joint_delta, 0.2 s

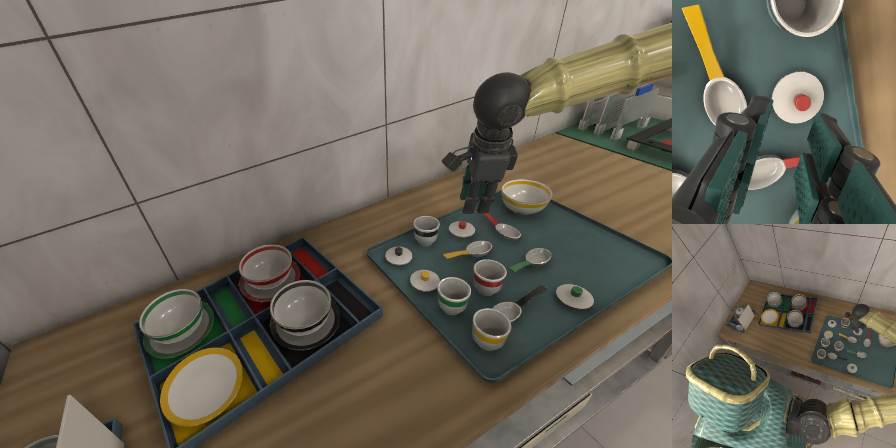R joints 123 69 49 121 81 75 4, 647 -417 126, 18 -15 -97, 71 -67 23, 28. Torso joints 674. Base. Camera 299 162 559, 68 -43 -59, -60 -79 -11

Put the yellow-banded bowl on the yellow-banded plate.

R518552481494483526515500 B500500500
